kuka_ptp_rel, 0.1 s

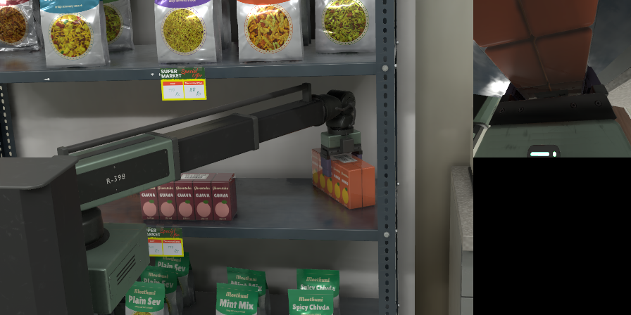R joints 33 228 228 0 -90 116, 763 -473 73, -1 0 -100, 51 -86 0, 77. Torso joints 686. Base. Camera -1289 -666 712, 94 22 -28, 21 -98 -6

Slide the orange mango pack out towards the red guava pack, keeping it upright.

GRIP(66.9)
SET_torso({t1 1.7})
